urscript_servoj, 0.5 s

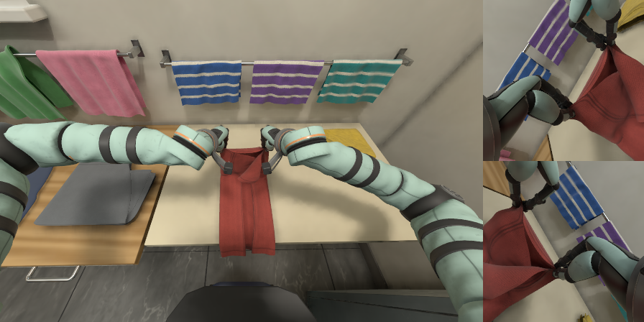R joints 63 45 -44 122 55 -97 79, 554 -77 894, 31 1 -95, 88 37 29, 0, tips 13 31 105, 18 43 106, 2 37 105. L joints 92 54 -78 122 57 -87 104, 552 59 894, 31 1 -95, -90 32 -29, 1, tips 13 -29 104, 18 -42 105, 6 -41 105. Torso joints 160. Base. Head 0 38. Camera 203 0 1265, 62 0 -78, 0 -100 0
servoj([1.1063, 0.7918, -0.7712, 2.1293, 0.9651, -1.6853, 1.3857]) # right
rq_move(255) # right
set_thumb([0.013, 0.031, 0.105]) # right
set_index([0.018, 0.043, 0.106]) # right
set_middle([0.002, 0.037, 0.105]) # right
servoj([1.6025, 0.9460, -1.3562, 2.1235, 0.9876, -1.5159, 1.8229]) # left
rq_move(253) # left
set_thumb([0.013, -0.029, 0.104]) # left
set_index([0.018, -0.042, 0.105]) # left
set_middle([0.006, -0.041, 0.105]) # left
set_torso([0.160])
set_base([0.000, 0.000, 0.0000])
set_head([0.0009, 0.6611])

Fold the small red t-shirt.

servoj([1.1307, 0.8076, -0.7759, 2.0340, 0.9547, -1.5441, 1.2674]) # right
set_thumb([0.015, 0.054, 0.095]) # right
set_index([0.016, 0.027, 0.098]) # right
set_middle([0.004, 0.031, 0.101]) # right
servoj([1.6088, 0.9125, -1.3548, 2.0416, 0.9925, -1.4994, 1.8037]) # left
rq_move(255) # left
set_thumb([0.014, -0.049, 0.096]) # left
set_index([0.016, -0.027, 0.098]) # left
set_middle([0.004, -0.034, 0.101]) # left
set_base([-0.020, 0.023, -0.0345])
